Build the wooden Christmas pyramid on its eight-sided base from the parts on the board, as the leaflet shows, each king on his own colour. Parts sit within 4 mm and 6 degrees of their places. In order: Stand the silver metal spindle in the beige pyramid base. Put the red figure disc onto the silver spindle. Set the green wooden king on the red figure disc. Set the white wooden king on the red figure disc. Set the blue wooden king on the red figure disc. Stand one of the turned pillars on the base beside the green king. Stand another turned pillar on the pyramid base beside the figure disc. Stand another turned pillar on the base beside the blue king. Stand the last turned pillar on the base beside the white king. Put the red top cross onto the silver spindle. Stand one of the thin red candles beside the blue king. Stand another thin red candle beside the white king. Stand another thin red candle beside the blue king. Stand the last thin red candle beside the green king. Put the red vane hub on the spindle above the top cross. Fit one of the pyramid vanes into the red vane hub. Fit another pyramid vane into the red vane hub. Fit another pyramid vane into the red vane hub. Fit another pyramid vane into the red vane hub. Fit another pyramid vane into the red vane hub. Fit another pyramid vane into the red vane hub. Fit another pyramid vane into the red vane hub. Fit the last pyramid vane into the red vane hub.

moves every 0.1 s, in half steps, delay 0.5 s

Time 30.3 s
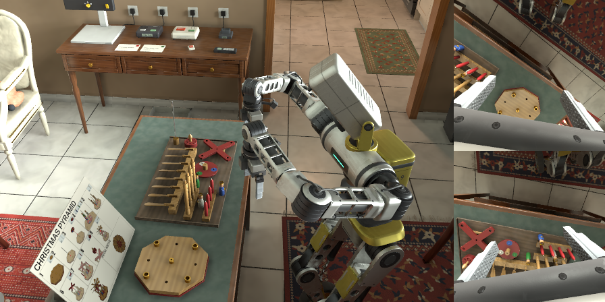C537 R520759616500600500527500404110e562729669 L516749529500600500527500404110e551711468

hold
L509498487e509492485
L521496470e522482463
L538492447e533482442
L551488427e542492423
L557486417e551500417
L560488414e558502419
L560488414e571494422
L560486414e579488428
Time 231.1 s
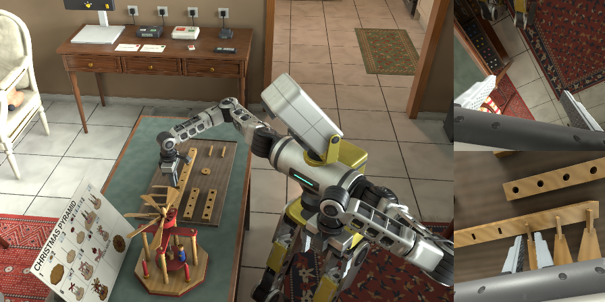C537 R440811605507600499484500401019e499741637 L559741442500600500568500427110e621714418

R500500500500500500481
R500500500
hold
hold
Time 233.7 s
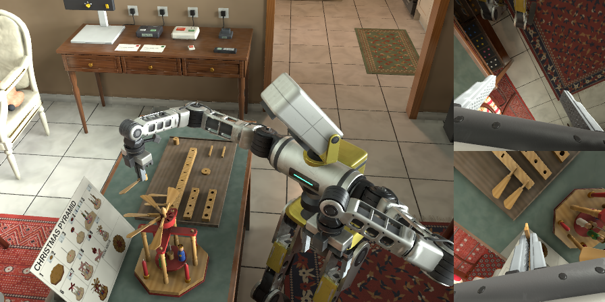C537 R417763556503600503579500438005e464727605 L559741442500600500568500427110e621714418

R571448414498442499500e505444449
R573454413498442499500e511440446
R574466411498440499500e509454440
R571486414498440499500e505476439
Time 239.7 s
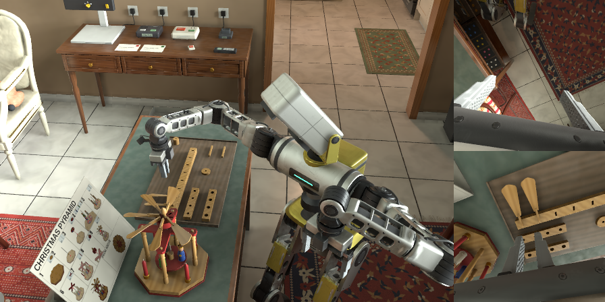C537 R435782585506600498524500597019e488741631 L559741442500600500568500427110e621714418

Re500506498
hold
R500500500
R500504500
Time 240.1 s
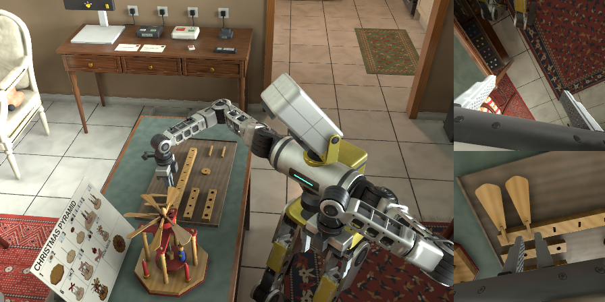C537 R437804592507600499516500599019e491740633 L559741442500600500568500427110e621714418

R502514500
R504524499
R504528499
R502526500
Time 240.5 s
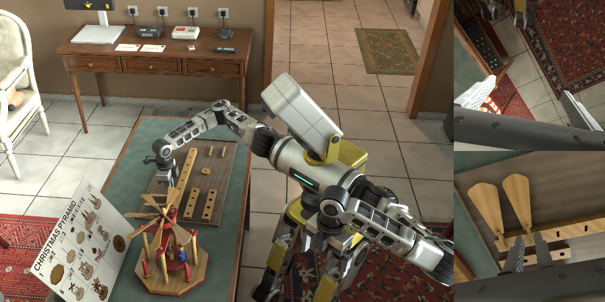C537 R437810591507600499516500599019e491741633 L559741442500600500568500427110e621714418

R502516500
hold
hold
R500500500500500500481
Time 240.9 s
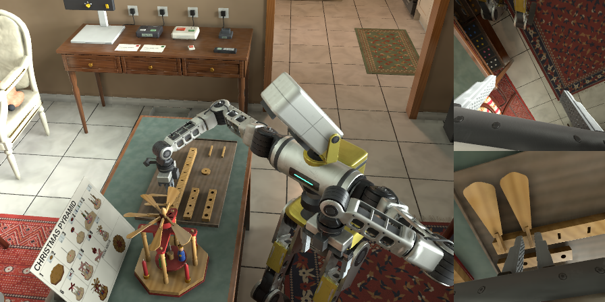C537 R437812591507600499516500599019e491741633 L559741442500600500568500427110e621714418

hold
hold
hold
hold
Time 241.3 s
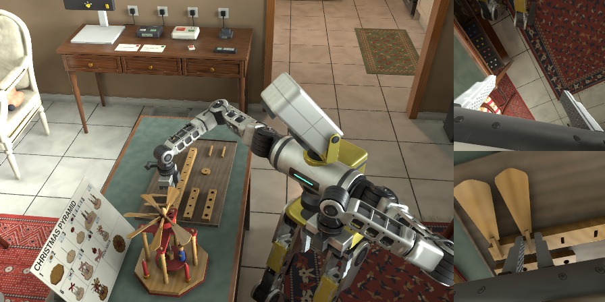C537 R438817591507600499516500599019e490741632 L559741442500600500568500427110e621714418

hold
R500478500
R500454500500502500500
R500428498500506500500
R500410498500512500500
R500396500500518500500e507506504
